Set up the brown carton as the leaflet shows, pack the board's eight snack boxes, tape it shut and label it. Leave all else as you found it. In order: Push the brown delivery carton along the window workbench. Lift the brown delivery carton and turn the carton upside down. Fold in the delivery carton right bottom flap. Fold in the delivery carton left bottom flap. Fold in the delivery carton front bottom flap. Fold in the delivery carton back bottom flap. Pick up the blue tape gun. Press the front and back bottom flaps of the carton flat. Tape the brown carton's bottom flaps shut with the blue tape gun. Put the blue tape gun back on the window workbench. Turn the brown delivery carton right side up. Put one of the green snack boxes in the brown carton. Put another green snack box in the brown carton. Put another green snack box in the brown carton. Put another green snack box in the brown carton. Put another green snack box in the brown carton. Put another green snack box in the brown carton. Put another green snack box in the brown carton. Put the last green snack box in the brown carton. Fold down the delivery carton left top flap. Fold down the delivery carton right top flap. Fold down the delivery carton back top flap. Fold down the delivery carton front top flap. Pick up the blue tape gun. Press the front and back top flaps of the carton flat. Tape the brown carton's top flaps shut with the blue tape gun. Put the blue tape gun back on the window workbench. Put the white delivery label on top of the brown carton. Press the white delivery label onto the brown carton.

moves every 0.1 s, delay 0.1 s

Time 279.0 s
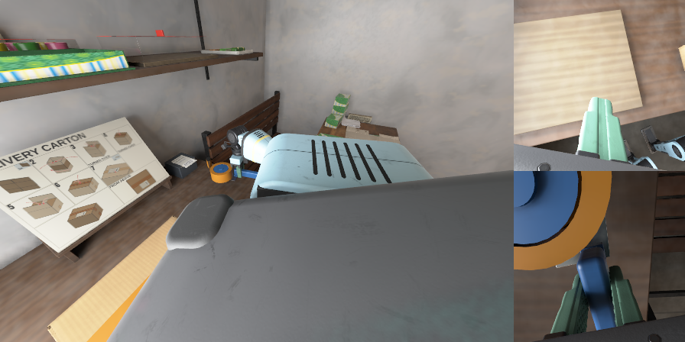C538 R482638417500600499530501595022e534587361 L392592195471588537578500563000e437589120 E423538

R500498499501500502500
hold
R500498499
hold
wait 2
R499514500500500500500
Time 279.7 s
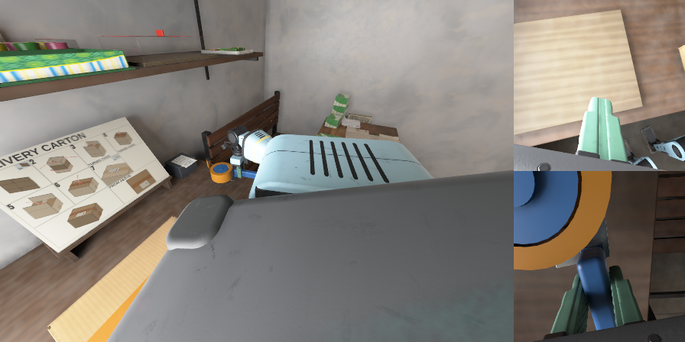C538 R482638416500600500530500595022e535587361 L392592195471588537578500563000e437589120 E423538

R499528500500500499500
R499528500
R499516500
R500507500
hold
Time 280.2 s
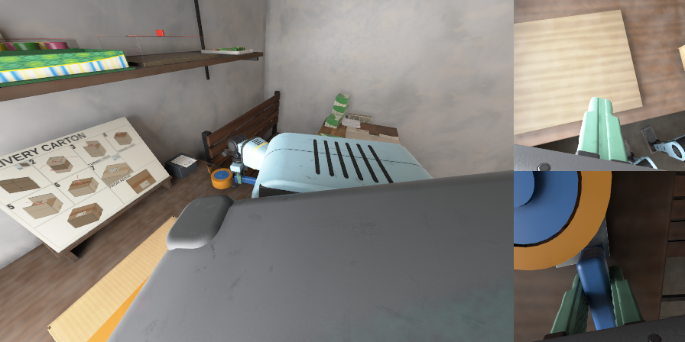C538 R481648417500600500530500595022e533590359 L392592195471588537578500563000e437589120 E423538

hold
hold
R501502499500500498540
R500502499500500498540
R500502500500500498540
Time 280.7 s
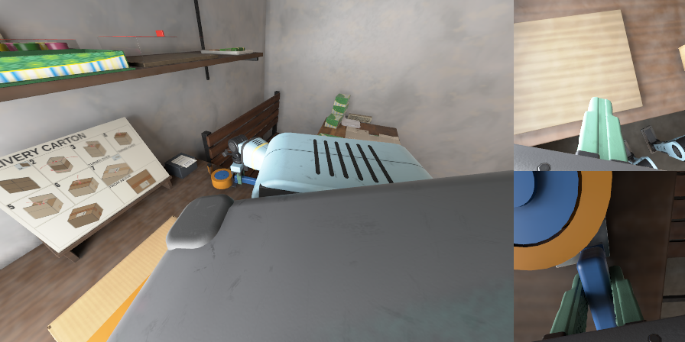C538 R481649417500600500531500595030e532591359 L392592195471588537578500563000e437589120 E423538

R500500500500500499533
hold
hold
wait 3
R500500501
hold
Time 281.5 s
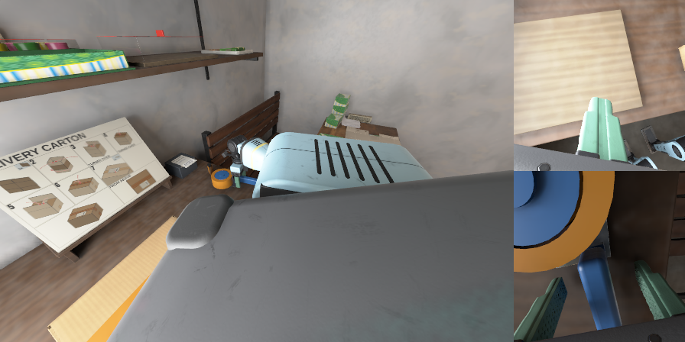C538 R481649416501600500531500595070e532591359 L392592195471588537578500563000e437589120 E423538

R501500501
hold
hold
hold
R499480500
R497459500501499500500
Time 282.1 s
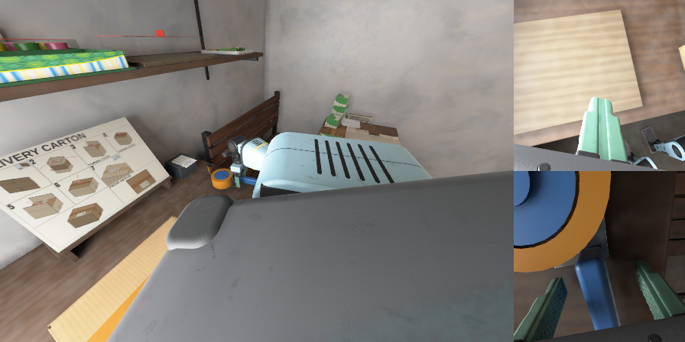C538 R482649417501600500531500595070e532590359 L392592195471588537578500563000e437589120 E423538

R490452503507494501500
R481457504513489503500
R472465506519485504500
R467472507523482504500
R464478507524481503500
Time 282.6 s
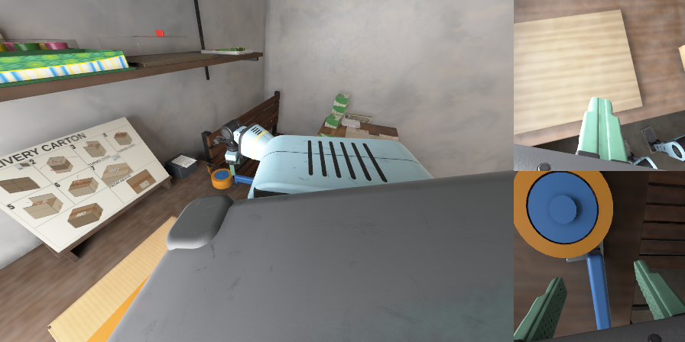C538 R474628419497598518517483597070e536584362 L392592195471588537578500563000e437589120 E423538

R462479507525481503500
R460482506526482503500
R459486506526482502500
R458492506526482502500
R458498506527483501500
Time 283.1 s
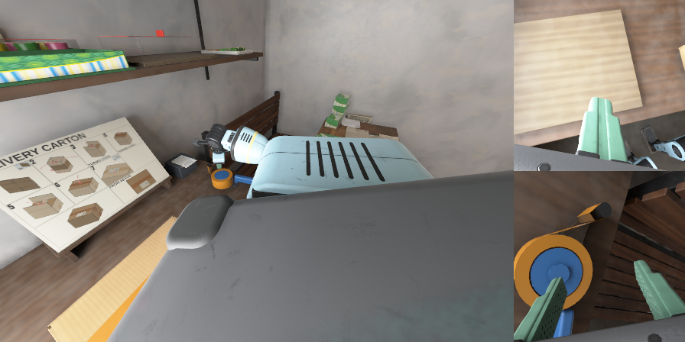C538 R453617422480580557487440579070e536583363 L392592195471588537578500563000e437589120 E423538

R460506505527484501500e488518493
R461511504527484500500e486525489
R462515503528484500500
R465514503527486500500
R478510501517491500500
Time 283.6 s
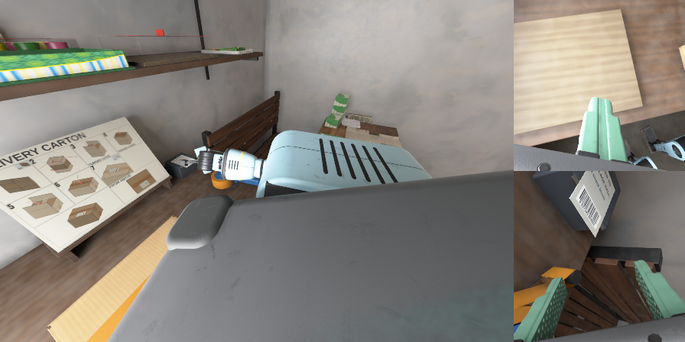C538 R432620425458545579469411534070e529592359 L392592195471588537578500563000e437588120 E423538

R492504500
hold
hold
hold
hold
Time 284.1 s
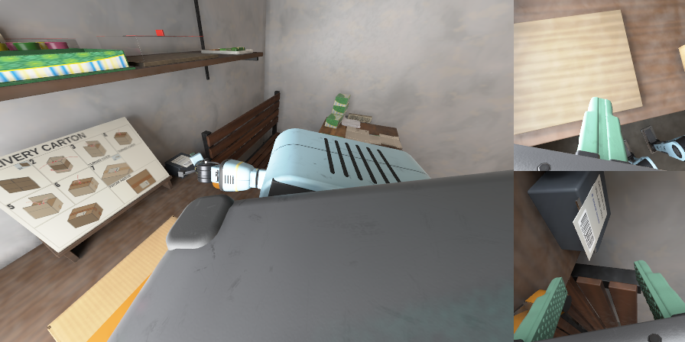C538 R426622425452533581467407518070e525596356 L392592195471588537578500563000e437589120 E423538

R491509505500500500460
R482518509500500500460
R479520510500500500460
R480516510500500500472
R483511508
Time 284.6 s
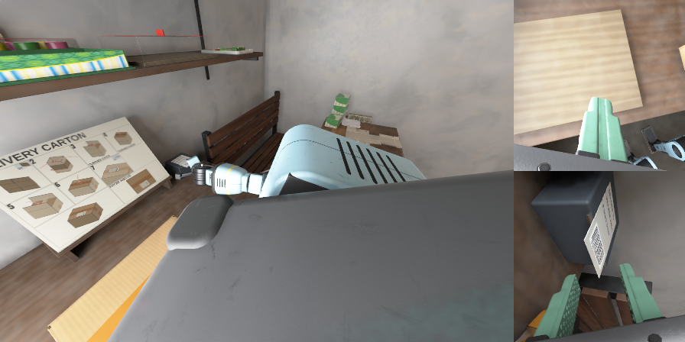C538 R419629429452532581467407518035e517599354 L392592195471588537578500563000e438589120 E423538

R485508507
R487506507
R489505506
R493502503
hold
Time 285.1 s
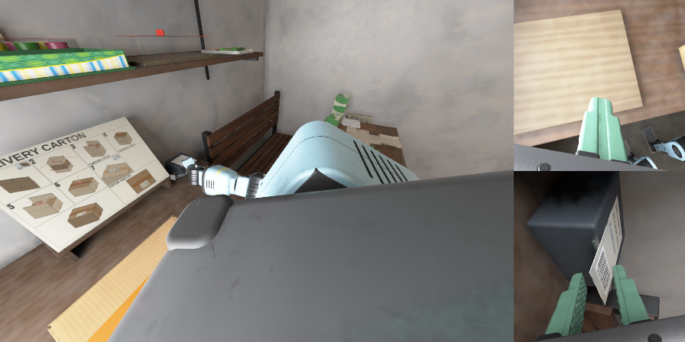C538 R412632433452533581467407518028e505600351 L392592195471588537578500563000e437588120 E423538

R500500500
hold
R500500500500500500472
R500500500
hold
hold
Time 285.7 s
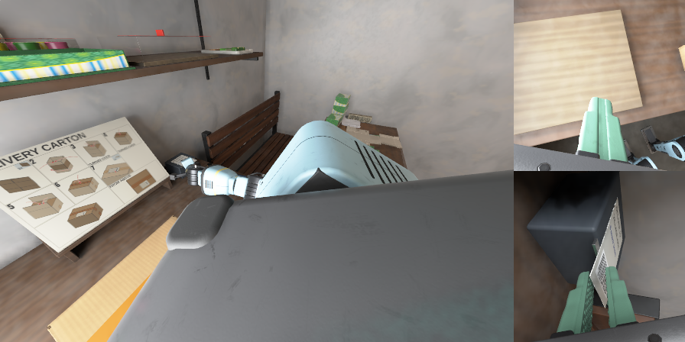C538 R412632433452533581467407518007e504600350 L392592195471588537578500563000e437589120 E423538

hold
R501510500499500498500
R502509500
R505509498
R508509496
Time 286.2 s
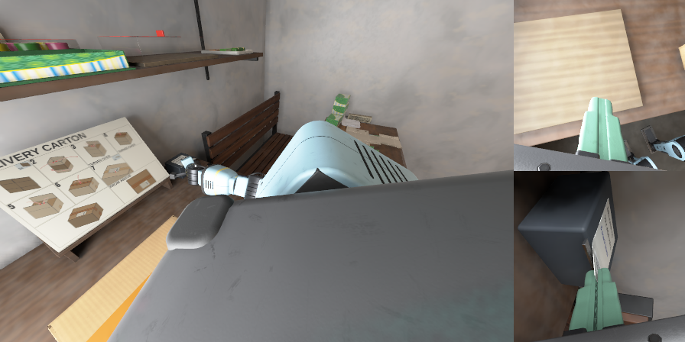C538 R411630433451530582469406515000e504600351 L392592195471588537578500563000e437589120 E423538

R514508493
R519505490
R522498489
R521490490
R522482489
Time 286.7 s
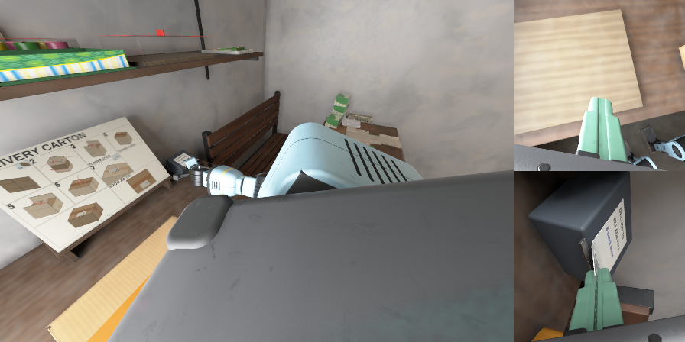C538 R417630430451531582468407516000e513601352 L392592195471588537578500563000e438589120 E423538

R522479488
R524480488
R523480489
R515487492
hold
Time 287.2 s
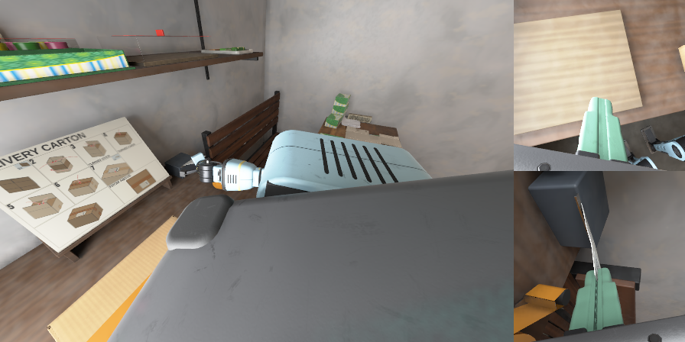C538 R429620424452532581467407517000e530594357 L392592195471588537578500563000e437589120 E423538

hold
hold
R497481494500498500500 L497499518502491503500
R493462485500494499500 L494498536504482506500
R483463467501488498500 L493497545504478507500e480501535
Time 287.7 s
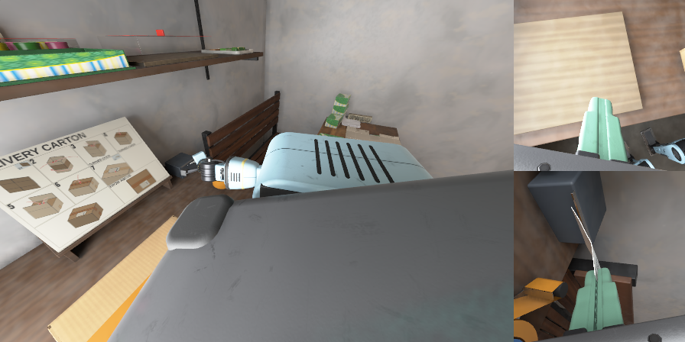C538 R430616422451532581467407517000e532592359 L392592197468587536574500567000e436589122 E423538

R474476449501482498500 L493498544504478507500e480498537
R469481439501478498500 L492498542504478507500
R469483436501477497500 L493499542505478507500
R469482436501476497500 L494497543505478508500
R470483436501476498500 L495497539504480507500
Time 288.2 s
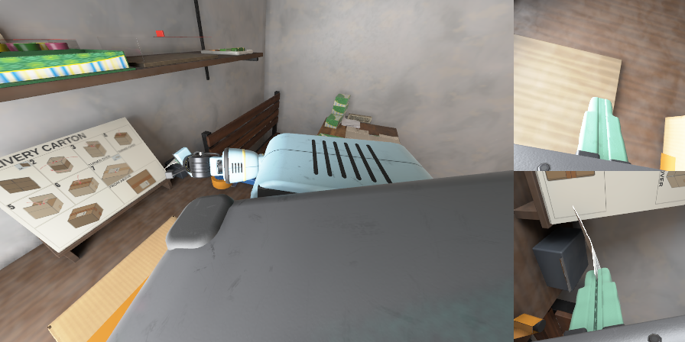C538 R417601396429533562460409503000e533582363 L387591221444579524541501591000e426591145 E423538

R473484434501477498500 L497498524502488504500
R475484432500477497500 L499499508501496502500
R478484430501476497500
R481484430501476498500 L500500499500500500500
R485486430501477498500
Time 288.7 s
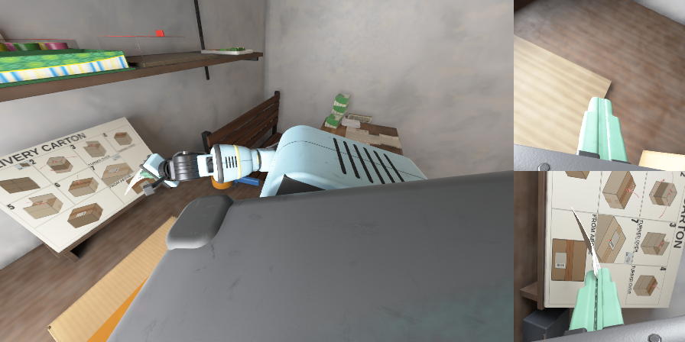C538 R403593360411537528458411483000e526579366 L386590232435574516523500597000e424592159 E423538

R489487429501478498500
R493488428500478497500
R496488427500478497500
R499489428501478498500
R502491428501479498500
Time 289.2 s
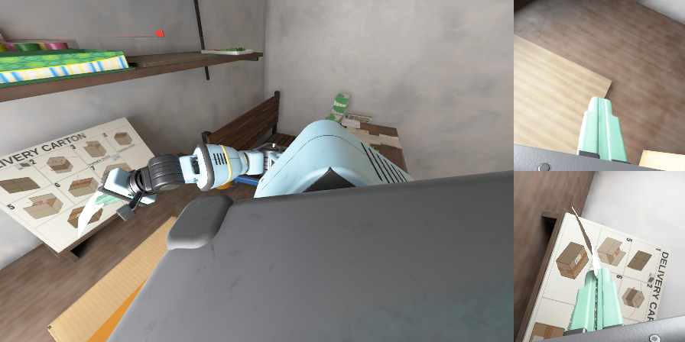C538 R398586322409541492464413466000e513580364 L386590232435574515523500597000e424592159 E423538

R503490428501479498500
R504490429501480498500
R505491429500480498500
R506491429500479497500
R506490429501479497500
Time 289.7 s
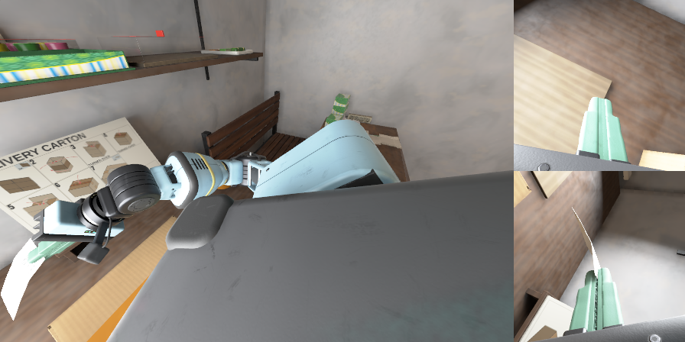C538 R399581284420544459477415453000e494584357 L386590232435574515523500597000e424592159 E423538

R506491434501481498500
R504495459500488499500
R502498486
hold
R500500501500500500500
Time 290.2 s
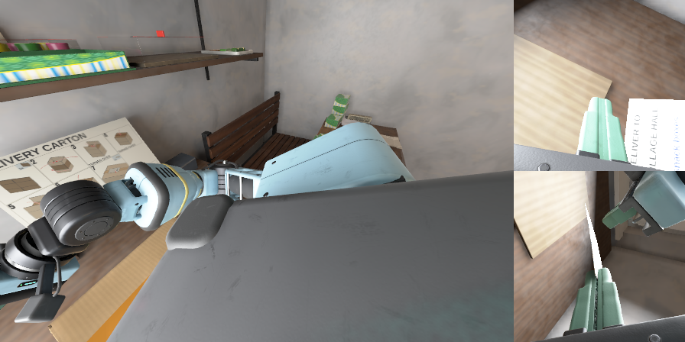C538 R402577258435547441488416447000e478585348 L386590232435574515523500597000e424592160 E423538

B499500499
R500500500 B493497495
B481493486
B467488475
B456484466
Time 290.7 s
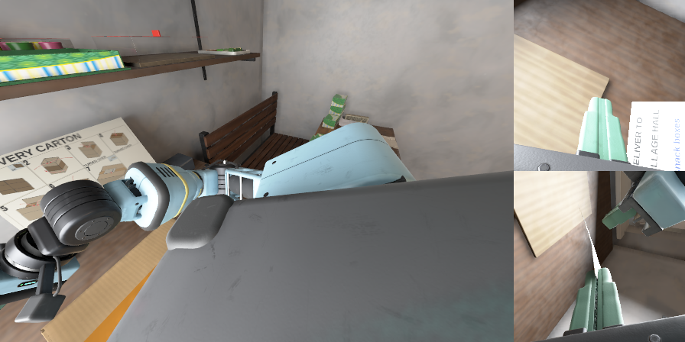C538 R402577258435547441487416447000e480584348 L386591232435575516523500597000e426592160 E423538

B447481460
B443479456
B443479456
B446481459
B453484464
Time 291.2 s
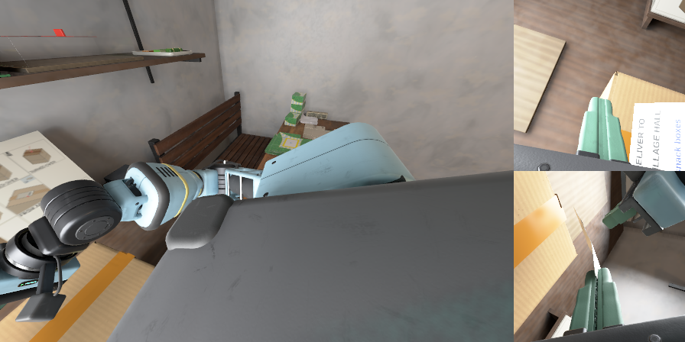C538 R402577258435547441488416447000e478585347 L386590231435574515523500597000e424592159 E423538

B463487471
B475491480
B488495491
hold
hold
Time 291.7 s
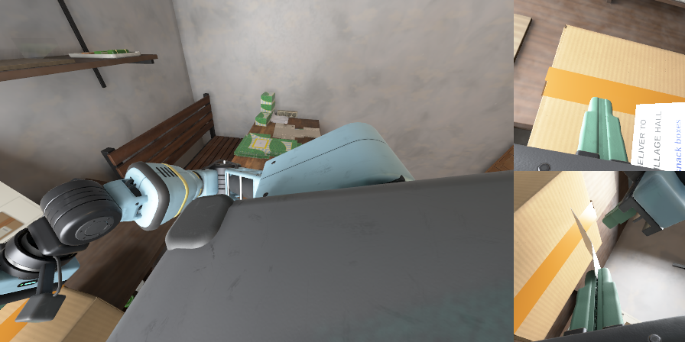C538 R402577258434547441488416447000e477585347 L386590231435574515523500597000e423592159 E422538

hold
hold
hold
hold
hold
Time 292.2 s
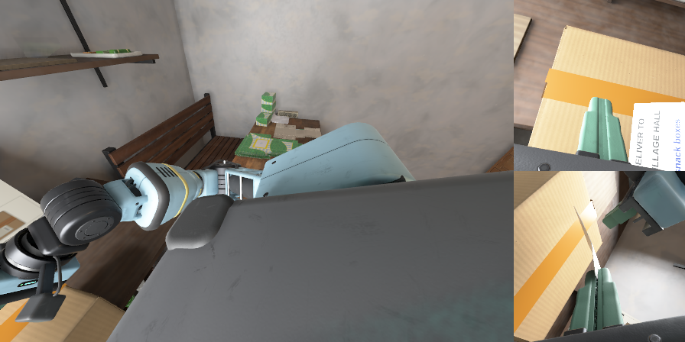C538 R402577258435547441488416447000e478585347 L386590232435574515523500597000e424592159 E423538

E501500
E510500
E531502
E561504
E592507
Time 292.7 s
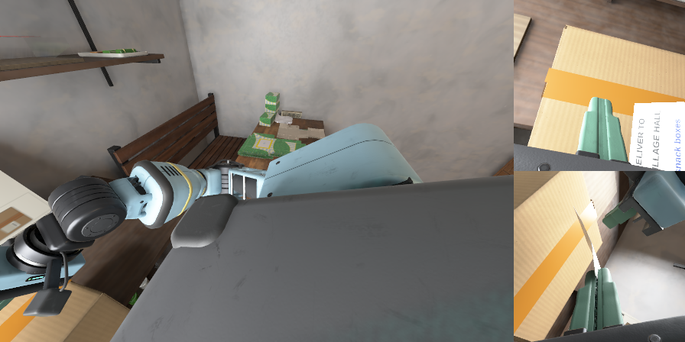C538 R403577262432547443486416448000e483585348 L386590236436574518527500596000e421592162 E425538

E620509
E641511
E656512
E663512
E661512
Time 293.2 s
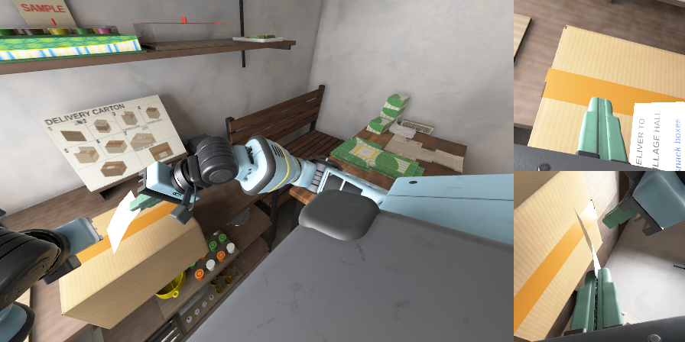C541 R441576313412547494457416466000e557583336 L413589302458574552578500562000e398591222 E461541

E651511
E633510
E608508
E577506
E544504
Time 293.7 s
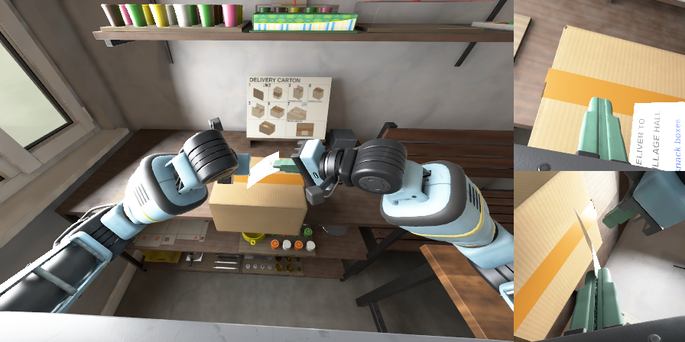C545 R518575331434547558446416506000e616582265 L490588343508574566599500489000e423590297 E506544

hold
hold
hold
hold
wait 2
R498516501 L506505499
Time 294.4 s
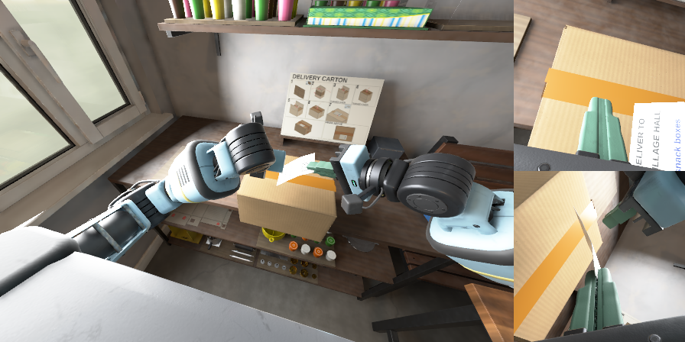C545 R534574327443547568448416514000e620582247 L508588343518574565596500474000e434589308 E515545

R497531502 L512511499
R497537502500501500500 L515514499500501500500
R498534502500501500500 L514514498
R498532501 L512516497
R499528500 L512517497
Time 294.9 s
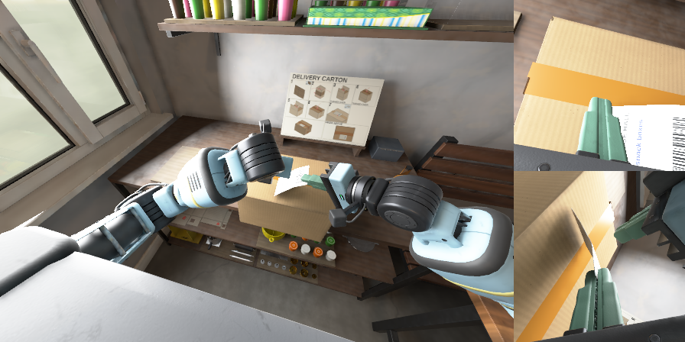C545 R532588328444547568448416515000e619589243 L513593343518574564596500473000e437591307 E515545

R500526500 L511517497
R501524500 L509517498
R501515500 L506515499
L502512499
L500510500
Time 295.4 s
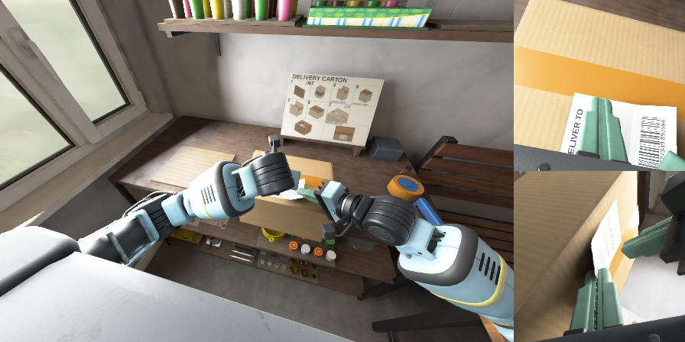C545 R532601328444547568448416515000e618594239 L518602342518574564596500473000e440595304 E515545

R499500500 L499510500
L500506500
L500503500
hold
hold
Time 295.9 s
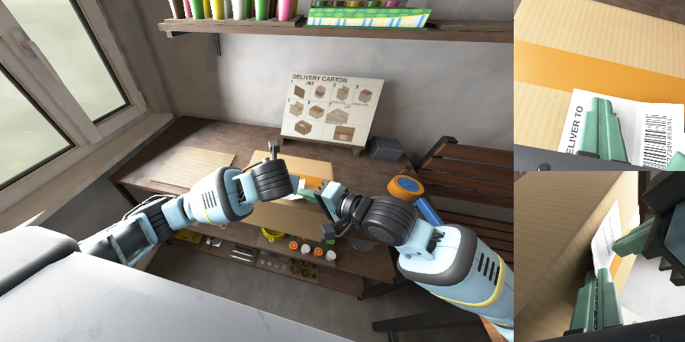C545 R532601328444547568448416515000e618594239 L518605342518574565596500473000e439597303 E515545

R499500500500500500514
hold
hold
hold
R506499499
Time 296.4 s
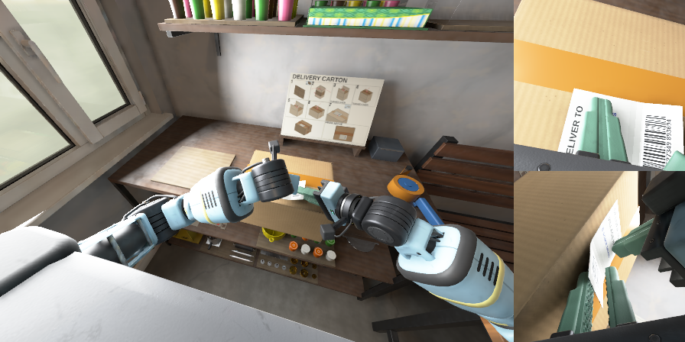C545 R532601328444547568448416515014e618594239 L519605342518574565596500473000e439597303 E515545

R515497497
R526492500
R535486506
R540480512
R542478515
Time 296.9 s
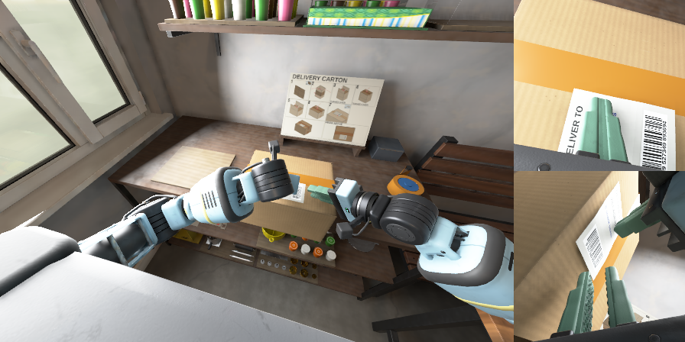C545 R542598328444547568448416515014e624588235 L519605342518574565596500473000e439597303 E515545

R542478517
R542478517
R542477517
R542477516
R533482513
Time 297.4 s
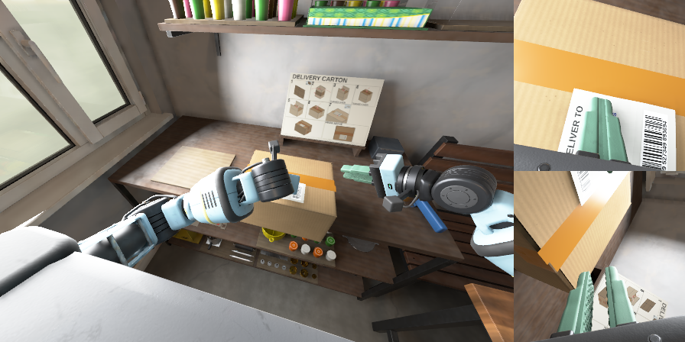C545 R565586336444547568448416515014e632575232 L519605342518574565596500473000e439597303 E515545

R516491507
R503499502
hold
hold
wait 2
R500501501
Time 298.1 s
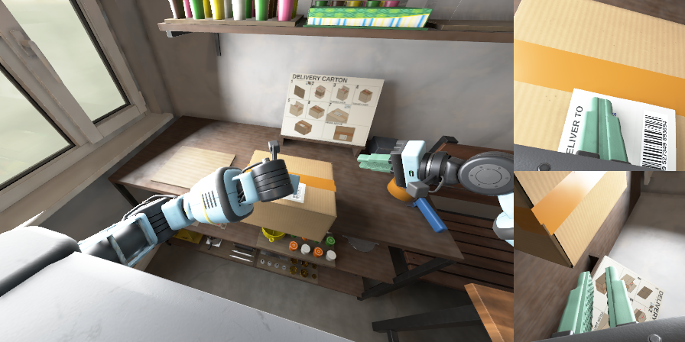C545 R573581340444547568447416515014e633573233 L519605342518574565596500473000e439597303 E515545

hold
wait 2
L504502499499500500540
L507502498499500500540
R500501500 L511502497500501500540
L512503497500501500540
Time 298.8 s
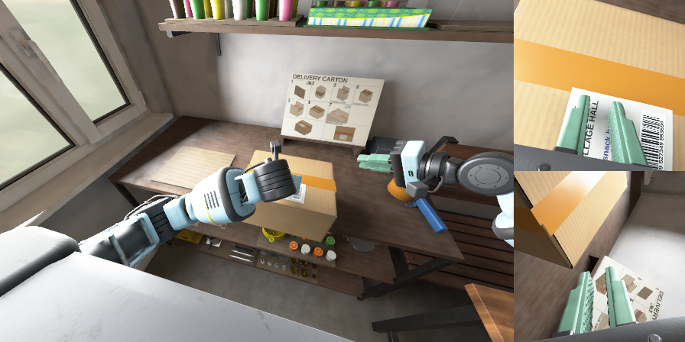C545 R573581340444547568447416515014e633573233 L520605341518574565596500473028e441597303 E515545

L510502498499500500540e508497502
L508502498499500500540
L504502500500500500532
L500502501
L498498500
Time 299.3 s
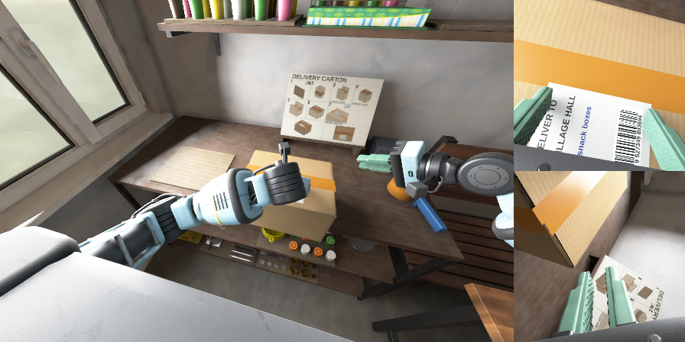C545 R573581340444547568448416515014e632573233 L525605340519574565596500472096e444596303 E515545

L498494497
L496493487
L494497478
L495504481
L497509490
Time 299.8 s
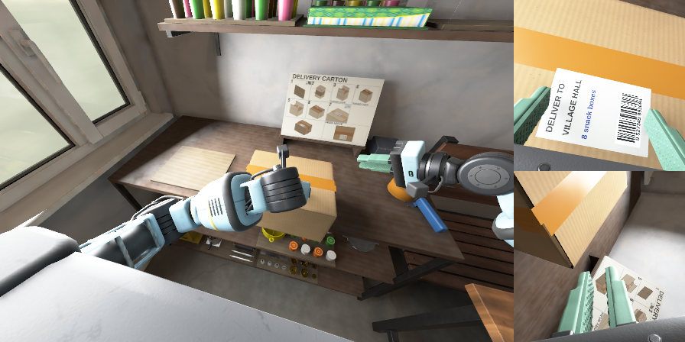C545 R573581340444547568448416515014e633573233 L523603333519574565596500472096e444597302 E515545

L499507496
hold
hold
L500502499499500500460
L500502500499500500460
L500502500499500500460
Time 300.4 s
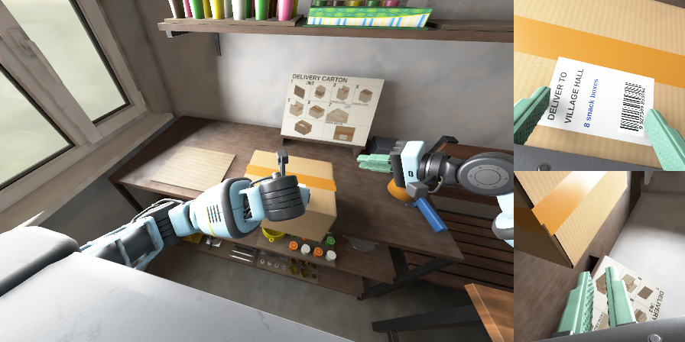C545 R573581340444547568447416515014e633573233 L522605332519574565596500472096e444599301 E515545

L500502500499500500460
L500502500499500500460
L500502501499500500460
L500502501500500500461
L500502501
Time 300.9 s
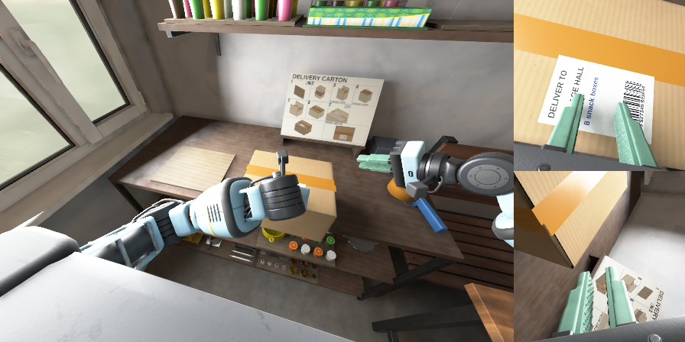C545 R573581340444547568447416515014e633573233 L522605331518574564596500472025e444599301 E515545

hold
hold
hold
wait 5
R500500501500500500540 L497486504500500500540
R500500501500500500540 L492471507501501499540e497486511
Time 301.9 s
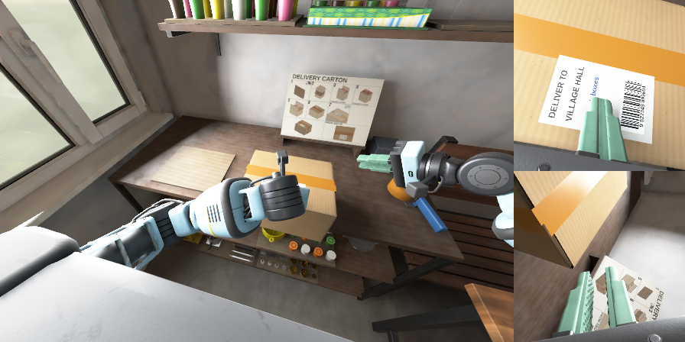C545 R573581340444547568447416515014e633573233 L522605331518574565596500472000e444599301 E515545

R500500500500500500540 L479468513503505498540
R500500500500500500533 L466478520504507498540
R499500500 L458486525505508498540
L457490526505509497527
L457491526505509497500
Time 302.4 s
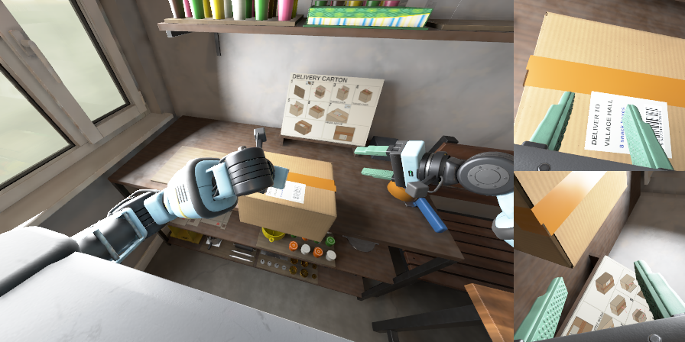C545 R573581340444547568448416515070e633573233 L509592340526570566593499464058e429594305 E515545

L457491526506509498500e439488487
L457491526506509498500
L456491526505509497500
L456491526505509497500
L460491524505509497500
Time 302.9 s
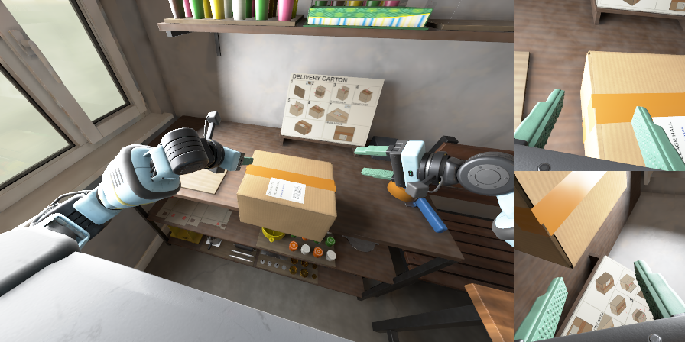C545 R573581340444547568448416515070e633573233 L486588354541562567586499448070e397588297 E515545

L475494515
hold
L500500501501500500500
L501501500
hold
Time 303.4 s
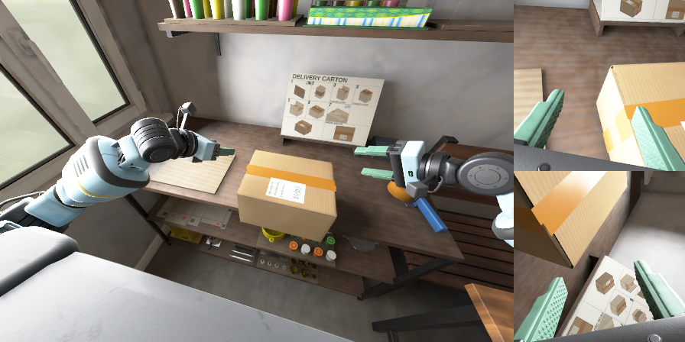C545 R573581340444547568448416515070e632573233 L475585361548557566581500441070e385582291 E515545

hold
hold
hold
hold
hold
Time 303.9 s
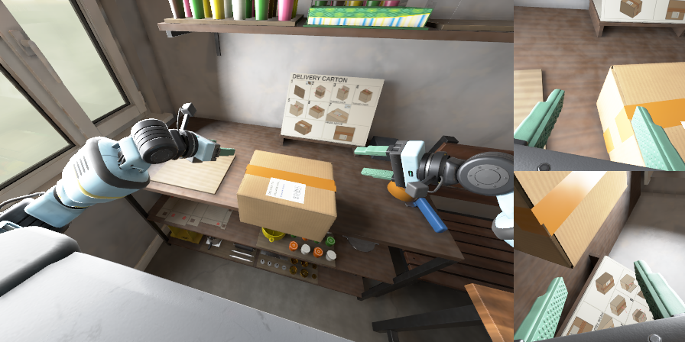C545 R573581340444547568448416515070e632573233 L475585360548557566581500441070e385583291 E515545

hold
hold
hold
hold
hold
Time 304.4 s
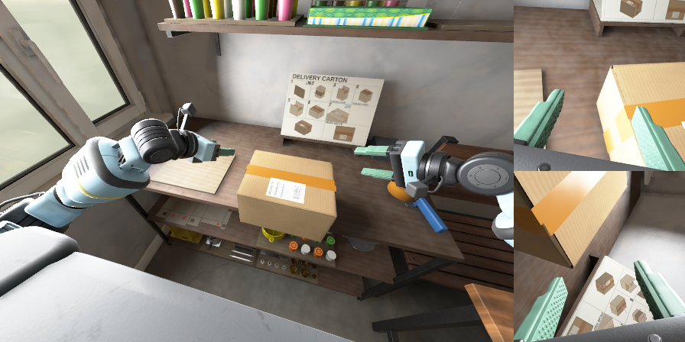C545 R573581340444547568447416515070e633573233 L475585360548557566581500441070e385583291 E515545

done
